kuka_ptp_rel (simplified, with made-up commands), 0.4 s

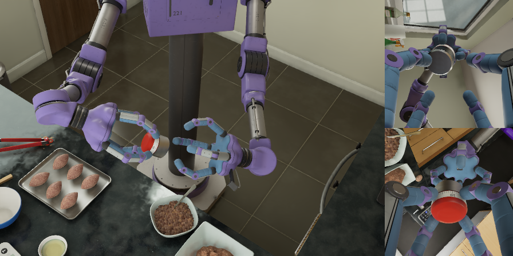R joints 51 25 70 128 -123 -14, 728 -252 306, 23 88 -41, 14 39 91, 57, tips 0 -38 178, 38 -1 178, 0 39 178, -38 -1 179. L joints 53 -13 32 -104 101 -76, 728 -147 277, -4 -91 41, 80 22 56, 85, tips 0 53 179, 52 0 179, 0 -52 179, -52 0 179. Camera 1523 -326 1213, -67 16 -73, 19 98 4

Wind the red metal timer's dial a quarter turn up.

R: PTP_REL {A1 -2.70, A2 -0.58, A3 1.11, A4 2.47, A5 6.06, A6 -2.91}
R: GRIP(42.3)
L: PTP_REL {A1 -0.05, A2 -0.01, A3 0.09, A4 -0.01, A5 -0.02, A6 0.05}
L: GRIP(85.0)
